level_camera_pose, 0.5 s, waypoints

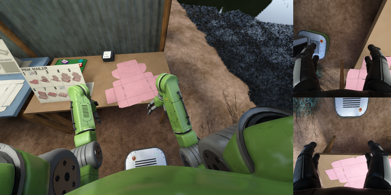R 86 594 280, 0 100 0, -99 0 -14, 126, tips 18 -74 147, 18 74 147, -18 74 147, -18 -74 147. L -358 683 285, -8 100 -3, -35 1 94, 126, tips 18 74 147, 18 -74 147, -18 -74 147, -18 74 147. Base. Camera 795, 0 85 52, 100 0 0
R522649320500600500401500486126t500500500i500500500m500500500r500500500 L410671321492600497465501594126t500500500i500500500m500500500r500500500 B500500500

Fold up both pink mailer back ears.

L410669322495600497461500592126
